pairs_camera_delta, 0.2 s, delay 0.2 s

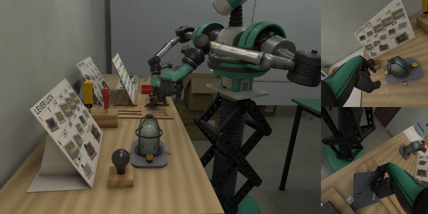R -7 -57 1491, -11 89 45, 37 46 -81, 13, tips 15 40 120, 23 67 124, 6 69 124, -10 42 56, -22 42 51. L 36 -24 882, -3 95 31, 93 -8 35, 15, tips 15 -26 125, 15 -68 126, 6 -43 74, -10 -40 66, -21 -39 59. Base. Camera 488, 4 -95 -31

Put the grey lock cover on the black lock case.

R: position x=-22 y=-19 z=+51 rotation rx=-0.3 ry=+16.6 rz=+5.2 grip=-11 thumb thumb_x=+1 thumb_y=+6 thumb_z=-1 index index_x=-1 index_y=-4 index_z=+0 middle middle_x=+0 middle_y=-7 middle_z=-1 ring ring_x=+0 ring_y=+1 ring_z=+0 little little_x=+1 little_y=-1 little_z=+0 | L: position x=-1 y=+0 z=+1 rotation rx=+0.0 ry=+0.0 rz=+0.0 grip=+1 thumb thumb_x=+0 thumb_y=+0 thumb_z=+0 index index_x=+0 index_y=+0 index_z=+0 middle middle_x=+0 middle_y=+0 middle_z=+0 ring ring_x=+0 ring_y=+0 ring_z=+0 little little_x=+0 little_y=-1 little_z=-1 | base forward=+0 left=+0 turn_left=+0.0
